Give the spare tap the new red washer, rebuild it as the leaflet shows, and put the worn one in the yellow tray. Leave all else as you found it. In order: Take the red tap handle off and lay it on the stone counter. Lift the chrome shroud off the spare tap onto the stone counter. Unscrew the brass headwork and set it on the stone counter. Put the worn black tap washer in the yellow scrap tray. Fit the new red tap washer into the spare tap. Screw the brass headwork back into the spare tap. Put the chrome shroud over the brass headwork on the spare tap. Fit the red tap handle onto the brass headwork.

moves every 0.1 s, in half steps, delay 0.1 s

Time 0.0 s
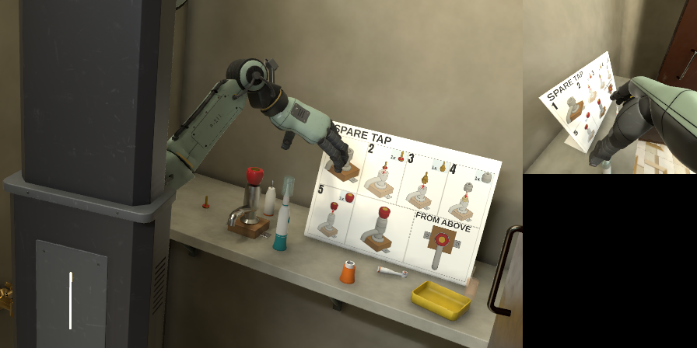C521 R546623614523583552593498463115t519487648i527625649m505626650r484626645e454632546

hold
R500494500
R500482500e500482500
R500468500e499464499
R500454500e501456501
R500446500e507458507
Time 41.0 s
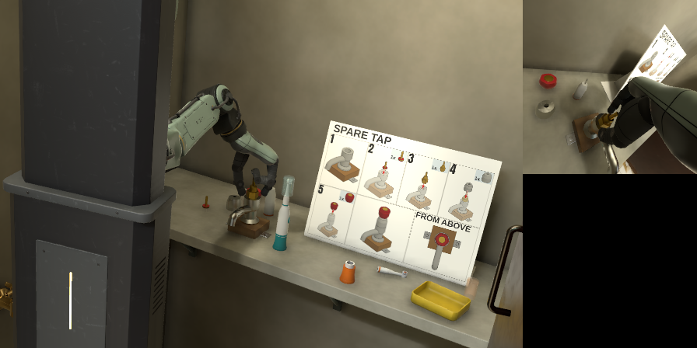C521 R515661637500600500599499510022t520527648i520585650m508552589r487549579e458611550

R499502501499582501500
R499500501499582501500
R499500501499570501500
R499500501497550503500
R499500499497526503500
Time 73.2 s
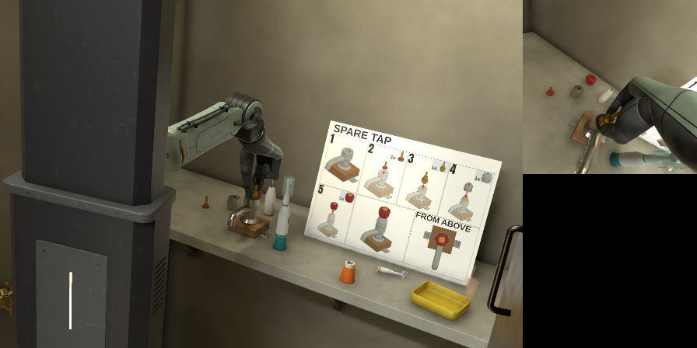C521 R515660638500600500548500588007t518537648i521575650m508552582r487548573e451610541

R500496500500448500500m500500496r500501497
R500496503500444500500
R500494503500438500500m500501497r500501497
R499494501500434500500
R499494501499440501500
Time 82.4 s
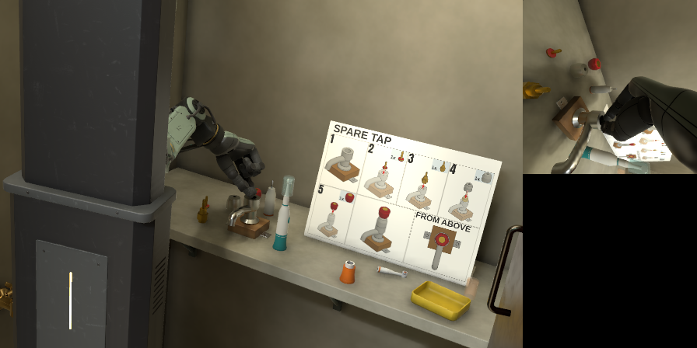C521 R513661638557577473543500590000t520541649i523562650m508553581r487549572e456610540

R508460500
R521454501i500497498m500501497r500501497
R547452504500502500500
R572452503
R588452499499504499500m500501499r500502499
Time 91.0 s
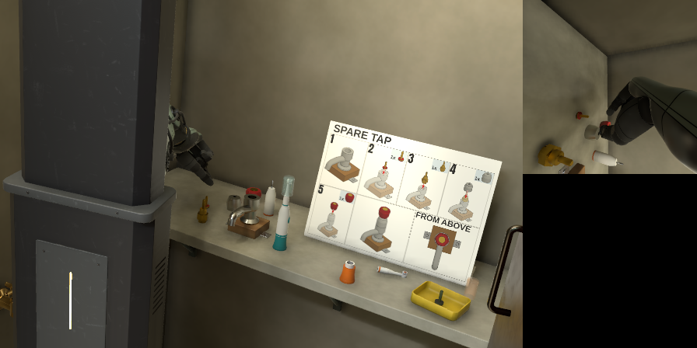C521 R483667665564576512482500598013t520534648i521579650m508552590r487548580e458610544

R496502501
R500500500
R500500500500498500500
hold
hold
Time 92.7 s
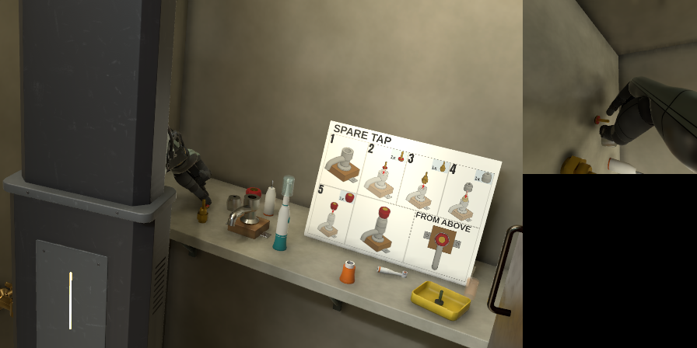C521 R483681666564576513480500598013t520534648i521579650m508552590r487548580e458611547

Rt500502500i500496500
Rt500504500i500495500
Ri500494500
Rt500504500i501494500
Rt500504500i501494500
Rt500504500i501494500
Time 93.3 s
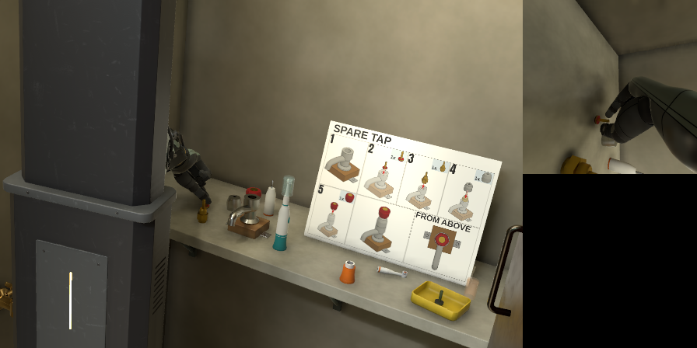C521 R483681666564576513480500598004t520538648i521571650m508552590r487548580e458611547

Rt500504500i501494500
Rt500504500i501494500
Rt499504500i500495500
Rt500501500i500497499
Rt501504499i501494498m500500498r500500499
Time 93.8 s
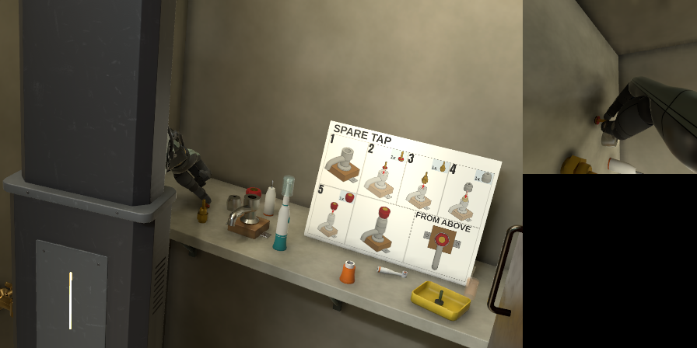C521 R483681666564576513480500598000t519542649i522564651m508552590r487548580e458611547

Rt501509497i501493497m500499496r500500496
Ri501496498
Rt501509497m500500496r500500496
Rm500500496r500500497
Rm500500496r500500497
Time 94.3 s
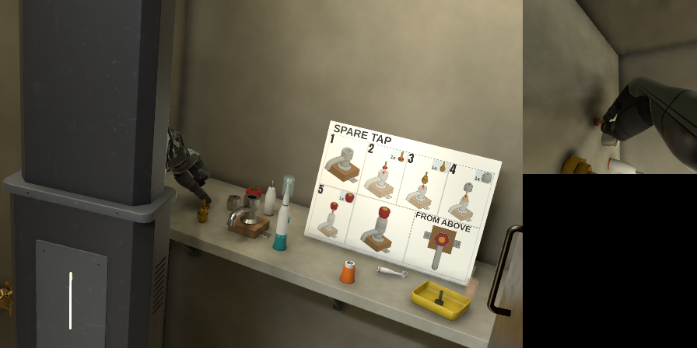C521 R483681666564576513480500598000t519541649i523561650m508552585r487548575e458611547

Rm500500496r500501497
R501490499m500500496r500501497
R501468499
R510450493500508500500t502509498i500498499m500501497r500501497
R527438478500518500500
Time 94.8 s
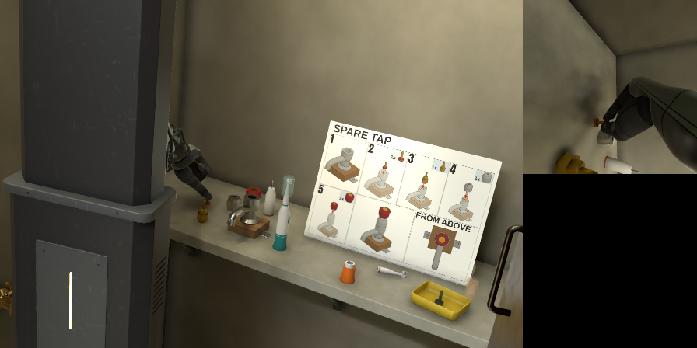C521 R484676665564576513481500598000t519541649i523561650m508552579r487549571e458611546

R542440465500526500500
R552454458500532500500m500501498r500501498
R557462453499538499500
R560464452499538499500
R560464452499538499500
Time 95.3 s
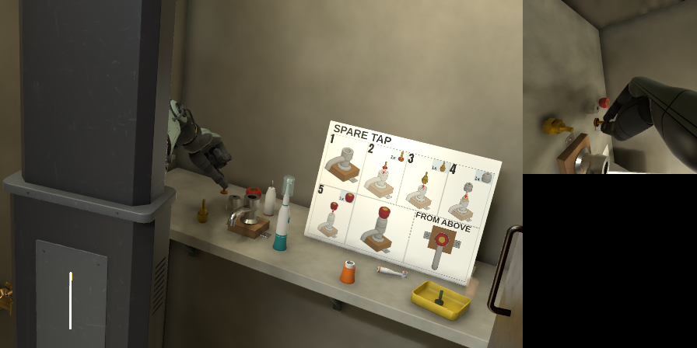C521 R496663654564576495509500600000t519541649i523561650m508553576r487551567e458610541

R562464451499540499500
R557466453500538497500
R552470458500532497500
R541482467499526499500
R525498480499516499500t503510497m500501500r500501500
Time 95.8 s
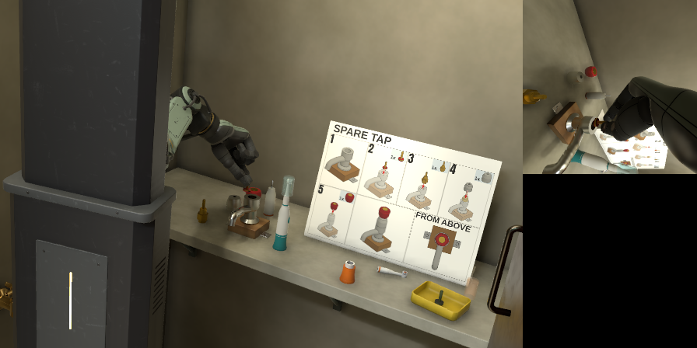C521 R511654640559577475540499592000t519541649i523561650m508553576r487551567e457610540

R513510490497508497500
R504510499
R501504501
hold
hold
R500504506
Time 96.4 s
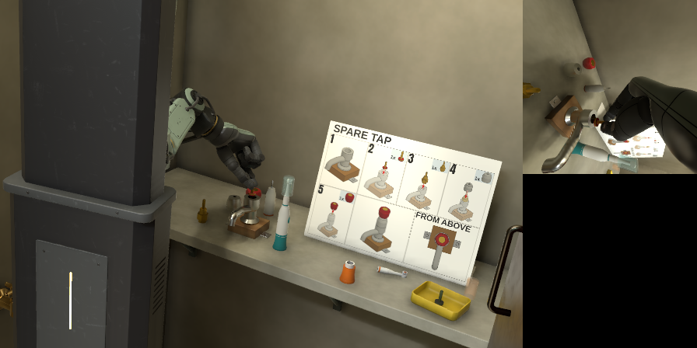C521 R514656638558576471545500589000t520541649i523561650m508554576r487552567e457610541

R502510510
R502512510
R500512506
R499514501
R499514499
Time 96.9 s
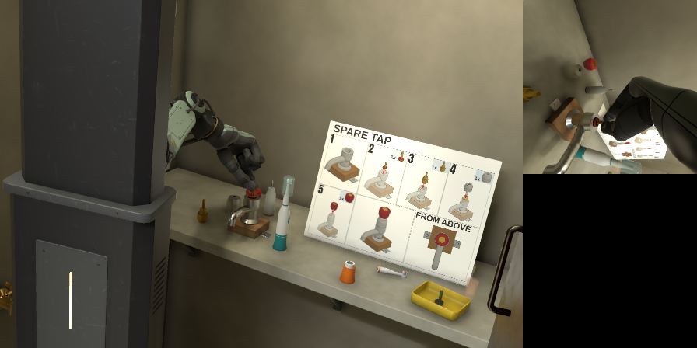C521 R514658640558576471545500589000t520541649i523561650m508554576r487552567e457610543

R500512500
R500512500
R500508500
hold
R500500500501500501500
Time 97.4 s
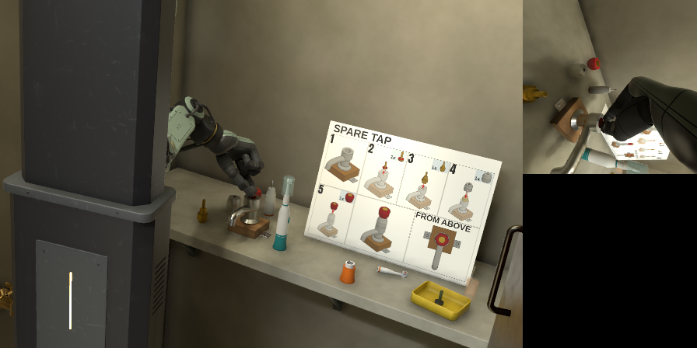C521 R514661640558576471545500589000t520541649i523561650m508554576r487552567e457610543

hold
hold
Rt502507498i500499499
R500500500500498500500t501503499i500499500
Rt500499500i500501500
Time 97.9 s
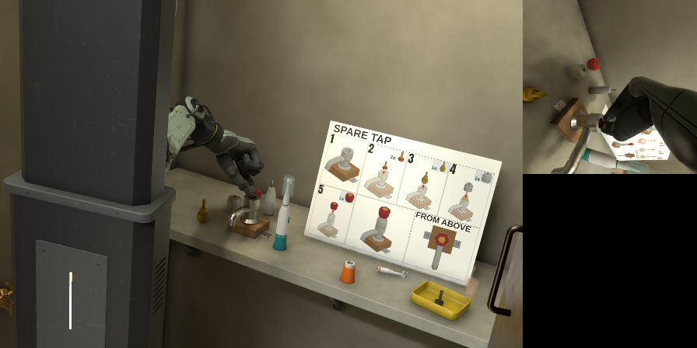C521 R514661640558576471545500590000t520540649i523561650m508554576r487552567e457610543

R501500499500498500500
R501500499500498500500i500501500
R500500500500496500500t501500500i499503501
Rt501499500i499506502
R497496500500498500500t500495499i498512501m500499504r500499503
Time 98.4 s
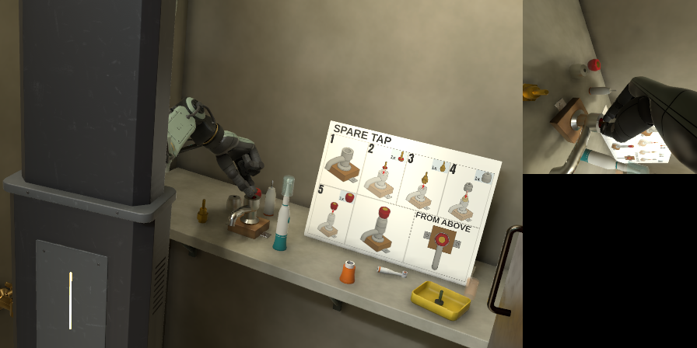C521 R514661640559576473542500591001t520538649i523561650m508554576r487552567e457610542

R489482503500498500500t500492499i498516500m500498508r500499506
R479468507499496501500t499490500i498515499m500498509r500499506
R469466509500490508500t500490500i499513499m500498505r500499507
R465474508500482517500t500490500i499511500m500499504r500499506
R467492502499476521500t500491500i499509500m500500503r500498505
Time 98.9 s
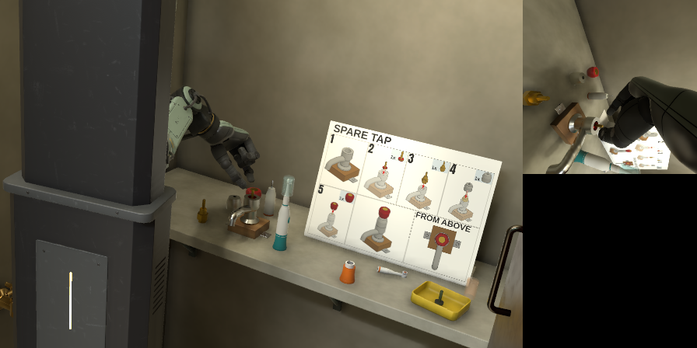C521 R508655642557579477536502593021t519526649i520581650m508552585r487550575e457610541

R473506499499474524500t500495500
R475514498499472524500t500499500m500501502
R475516498499472524500t500502500m500501502r500500501
R476516499500472525500
R476514499500472525500t500503500
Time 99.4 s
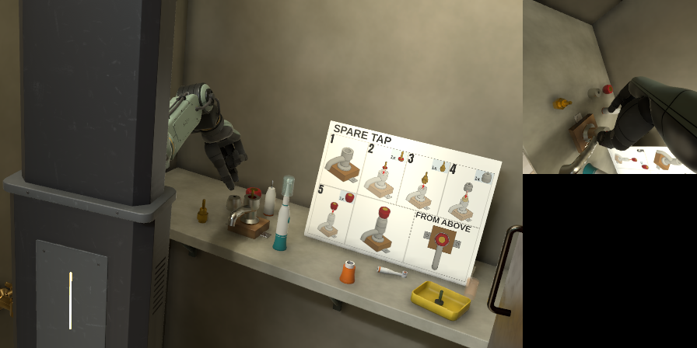C521 R500658642543589489510508599030t519521649i520588650m508552589r487548579e454610536

R476516499499474524500t500503500
R476516499499474524500t500503500
R477516500500472525500
R477516500500472525500
R477516500499474524500
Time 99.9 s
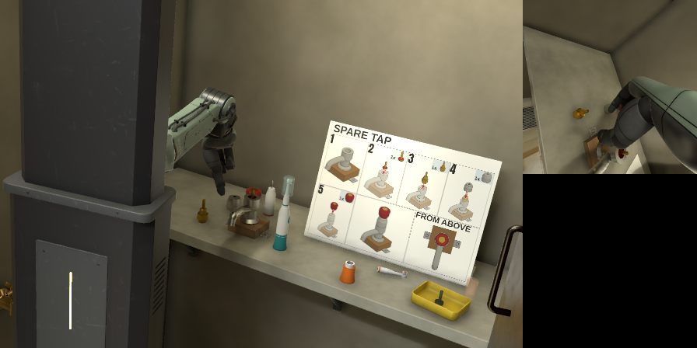C521 R492662643524597498482507598027t520524649i520588650m508553589r487549580e452610537

R476516499498474525500
R477516500497476523500
R480516500499478521500
R486512500499482516500
R492506500499488510500
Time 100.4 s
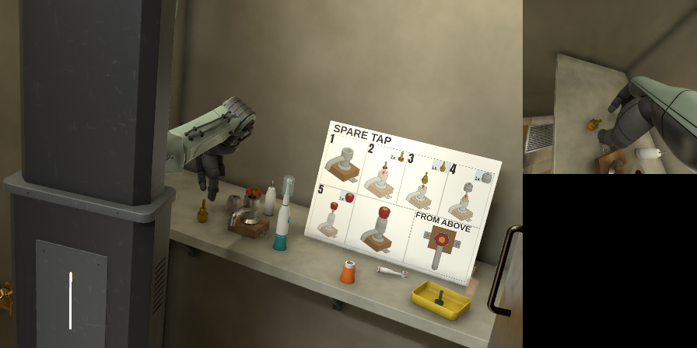C521 R485667643503600500459501591027t520524649i520588650m508553589r487549580e454610544

hold
R500500500500500503500
R500500500
hold
hold
hold
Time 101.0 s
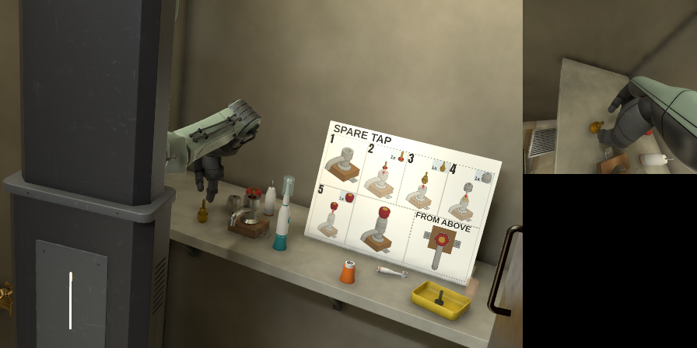C521 R485667643500600500456500590027t520524649i520588650m508553589r487549580e455611546

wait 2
R499520499500506500500
R499540499500510500500
R500550500500510500500
R500550500
R500546500500504500500
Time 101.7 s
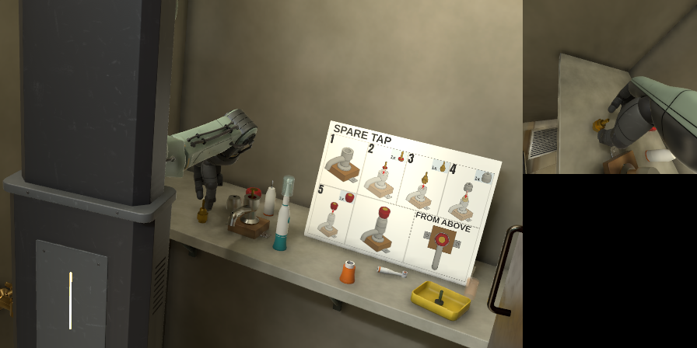C521 R484674643500600500461500592027t519524649i520588650m508553589r487549580e455610545

R500536500
R500520500
R500506500
hold
hold
Rt500503500i500496500
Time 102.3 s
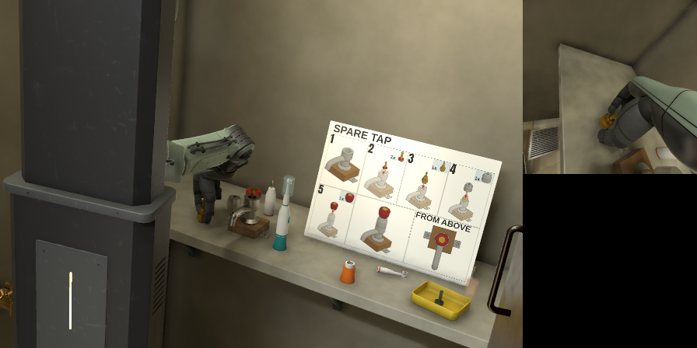C521 R484682643500600500462500593027t520524649i520588650m508553589r487549580e455610546

Rt500504500i500495500
Rt500504500i500495500
Rt500504500i501495500
Rt500504500i501495500
Rt500504500i501495500
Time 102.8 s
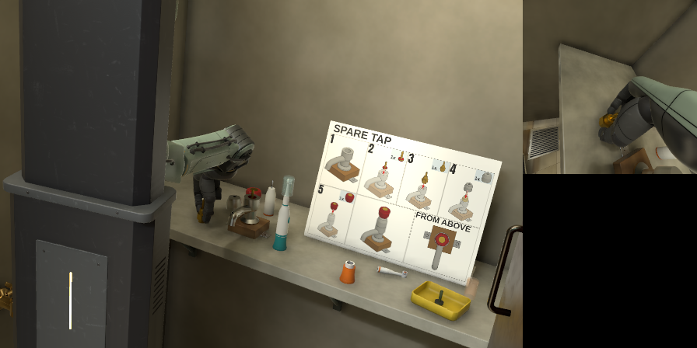C521 R484682643500600500462500593019t520529649i520582650m508553589r487549580e455610545

Rt500504500i500495500
Rt500504500i500495500
Rt499504500i500495500
Rt499500500i500499500
Rt501512497i502488496m500500499r500500498
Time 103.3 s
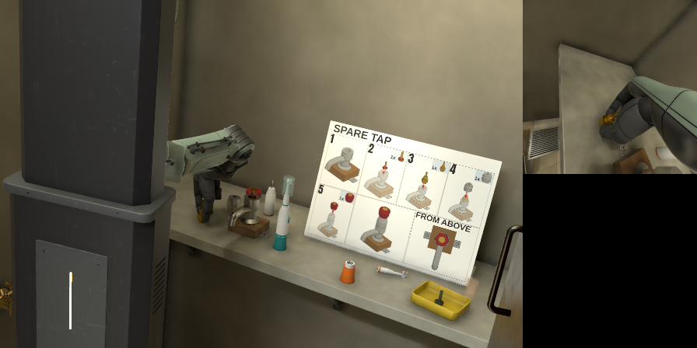C521 R484682643500600500462500593012t519534649i521576651m508553589r487549580e455610545

Rt502525492i504475491m500500496r500500496
Rt504535486i506467485
Ri506468486m500500496r500500496
R500488500i506467486m500500496r500500497
R500468500t505533487m500500496r500500497
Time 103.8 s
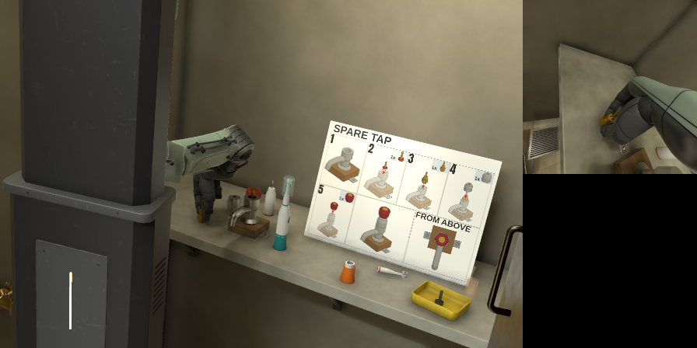C521 R484682643500600500462500593008t519536648i522574650m508553585r487549575e455610545

R511448497500504500500m500500496r500501497
R530432495500514500500
R549428492500524500500i506466485m500500496r500501497
R566434489499532499500
R575442489497534500500m500500497r500501497
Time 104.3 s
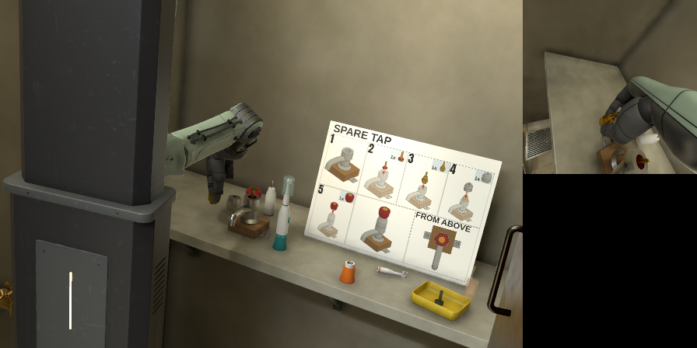C521 R494664641500600500478500598008t519537648i521575650m508553578r487550570e454610544

R578442489499536501500m500501498
R575444489500536500500
R568450491499532499500r500501499
R552468492499524499500
R531490497499514499500
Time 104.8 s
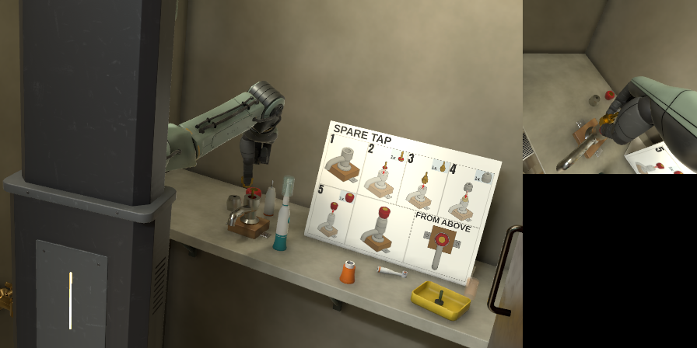C521 R512652638499600500506500600009t519537648i521575650m509554576r487551568e455611547

R516506498499506499500
R506508500
R500504500
hold
hold
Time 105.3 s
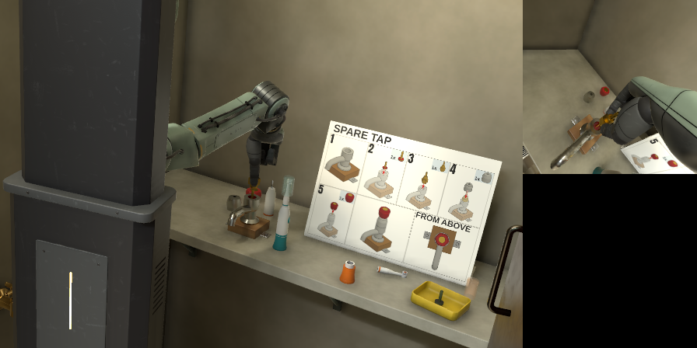C521 R515652638500600500510500599009t519537648i521575650m509554576r487551568e456611548

hold
R499506501
R499514501
R500516500
R500516500t506533487
R500514500
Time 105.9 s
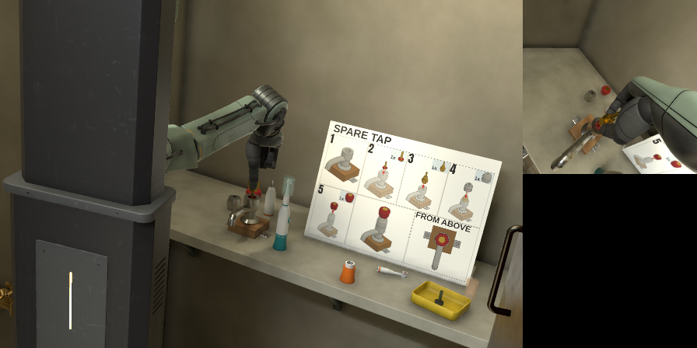C521 R515656638500600500510500599009t519537648i521575650m509554576r487551568e456611548

R500514500
R500514500
R499514499500502500500
R499512499
R500512500
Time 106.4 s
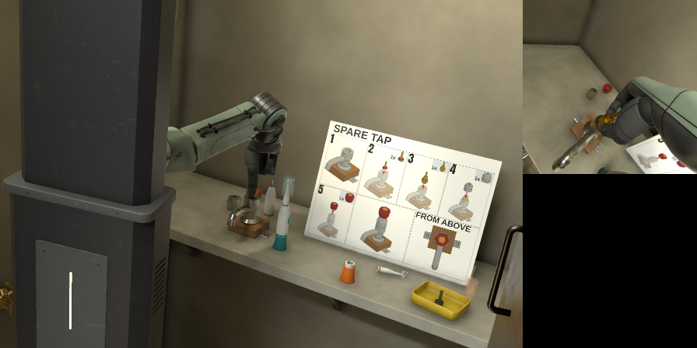C521 R514659638500600500511500599009t520536648i521575650m509554576r487551568e455611547

R500508500
hold
hold
R499504501500518500500
R499504499500538500500
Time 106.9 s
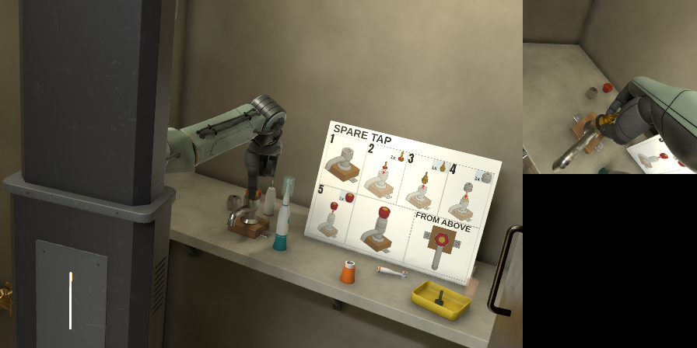C521 R515660638500600500513500599009t520536648i521574650m509554576r487551568e455611547

R499502499500548500500
R499504499499550499500
R499504499499552499500
R499504499500552500500
R499504499500552500500
